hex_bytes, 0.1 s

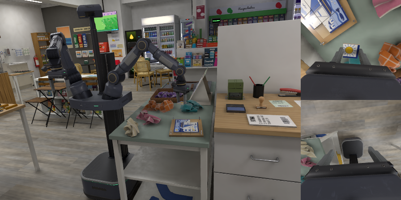R -595 270 1297, 0 100 0, -95 0 32, 110. L 189 454 1426, 0 100 0, -68 0 73, 49. Base. Camera 576, -2 28 96, 100 8 0

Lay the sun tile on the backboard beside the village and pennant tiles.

8008008008008008000007F66E88798048049F19C2800800800
